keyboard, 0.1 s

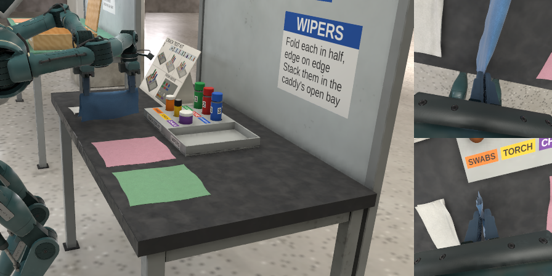R -280 505 1897, 6 100 3, 43 0 -90, 8. L -448 506 1817, 0 100 1, 42 1 -91, 2. Base. Camera 1500, 2 35 94, 100 -5 0

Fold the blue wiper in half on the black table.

R> x1 L> r1 x2
